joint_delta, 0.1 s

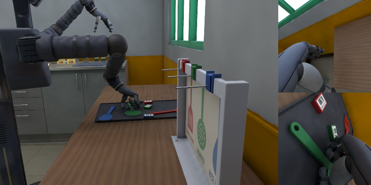R joints 93 25 -124 107 50 -90 103, 506 -184 2, -12 -39 -91, 95 -30 0, 17, tips 16 24 106, 17 70 107, 6 43 74, -10 40 66, -21 39 60. L joints 120 57 -77 94 87 -97 37, 527 308 438, 0 0 -100, -100 0 0, 96, tips 15 12 123, 21 -106 124, 4 -106 125, -13 -107 122, -28 -104 102. Torso joints 646. Base. Camera 59 -1209 377, 42 87 -24, 90 -44 -3

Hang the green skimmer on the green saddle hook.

R500500500500501501499493t501505500i501496500m499500500l500500499 L500500500500500500500500 B500500500
